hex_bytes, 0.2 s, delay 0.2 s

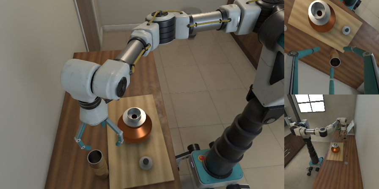R -134 604 315, 1 100 -1, 14 -1 -99, 95, tips 0 -54 200, 47 27 200, -47 27 200. Base. Camera 822, 0 76 65, 100 0 0

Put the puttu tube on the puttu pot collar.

7CD84683980080080073D800800800800800800800800800800800800
